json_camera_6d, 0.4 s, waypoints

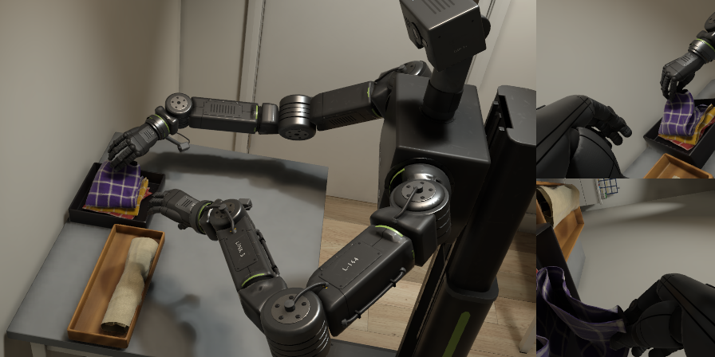R -356 -31 1578, -77 60 19, -8 20 -98, 0, tips 12 34 106, 19 44 106, 5 44 108, -11 38 102, -24 40 92. L -200 75 1375, -42 39 82, 70 71 2, 48, tips 12 -9 105, 18 -69 106, 3 -70 106, -11 -70 102, -23 -72 92. Base. Camera 1111, 11 -77 -63
{"right": {"position": [-0.356, -0.031, 1.578], "rotation": [0.627, 0.772, 0.104, -0.081, 0.197, -0.977], "gripper": 0.000, "thumb": [0.012, 0.034, 0.106], "index": [0.019, 0.044, 0.106], "middle": [0.005, 0.044, 0.108], "ring": [-0.011, 0.038, 0.102], "little": [-0.024, 0.040, 0.092]}, "left": {"position": [-0.200, 0.075, 1.375], "rotation": [0.577, -0.583, 0.572, 0.702, 0.712, 0.019], "gripper": 0.048, "thumb": [0.012, -0.009, 0.105], "index": [0.018, -0.069, 0.106], "middle": [0.003, -0.070, 0.106], "ring": [-0.011, -0.070, 0.102], "little": [-0.023, -0.072, 0.092]}, "base": [0.000, 0.000, 0.000]}

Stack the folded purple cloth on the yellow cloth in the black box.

{"right": {"position": [-0.357, -0.027, 1.604], "rotation": [0.621, 0.781, 0.069, -0.072, 0.144, -0.987], "gripper": 0.000, "thumb": [0.016, 0.063, 0.094], "index": [0.016, 0.028, 0.099], "middle": [0.004, 0.033, 0.102], "ring": [-0.011, 0.038, 0.102], "little": [-0.024, 0.040, 0.092]}, "left": {"position": [-0.200, 0.075, 1.375], "rotation": [0.577, -0.583, 0.572, 0.701, 0.712, 0.018], "gripper": 0.048, "thumb": [0.013, -0.009, 0.105], "index": [0.018, -0.070, 0.106], "middle": [0.003, -0.070, 0.106], "ring": [-0.011, -0.070, 0.102], "little": [-0.023, -0.071, 0.092]}, "base": [-0.001, 0.000, 0.000]}
